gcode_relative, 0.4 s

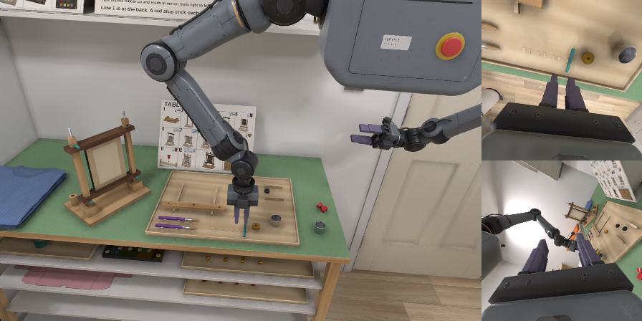R 324 -70 1106, -13 99 10, 48 15 -86, 56. L 62 310 886, 0 0 -100, 10 -99 0, 19. Base. Camera -726 264 1593, 85 6 -52, 10 -99 5

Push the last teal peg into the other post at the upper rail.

T2 G91 G1 X0.4 Y-12.1 Z-15.3 A-0.1 B-0.1 C-2.8 S18.8
